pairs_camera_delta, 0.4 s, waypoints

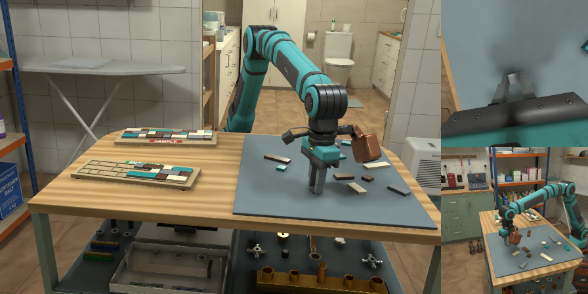R 245 100 1030, -2 93 37, -27 -36 89, 24. Camera 492, 2 -93 -37

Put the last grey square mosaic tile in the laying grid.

position x=-4 y=-13 z=-5 rotation rx=+0.1 ry=+0.5 rz=+0.2 grip=-24
